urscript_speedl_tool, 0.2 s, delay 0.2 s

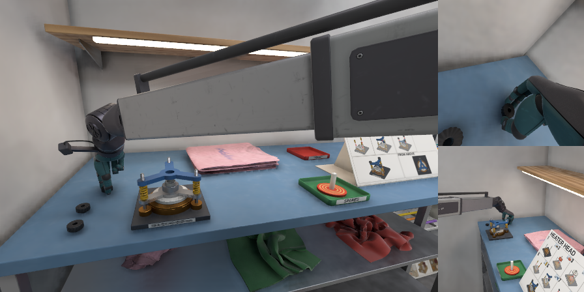R -315 274 535, 0 100 1, -56 -1 83, 24, tips 14 26 122, 24 65 123, 6 65 123, -8 29 64, -18 31 56. Base. Camera 291, 1 26 96, 100 -2 0

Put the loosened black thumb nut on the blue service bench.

speedl(in_tool([0.002, 0.003, -0.075, 0.00, 0.00, 0.00]), a=5)
rq_move(154)
set_thumb([0.000, -0.031, 0.000])
set_index([0.000, 0.033, 0.000])
set_middle([0.000, 0.044, 0.000])
set_ring([-0.002, 0.000, 0.015])
set_little([-0.005, 0.000, 0.009])
set_base([0.000, 0.000, 0.00])
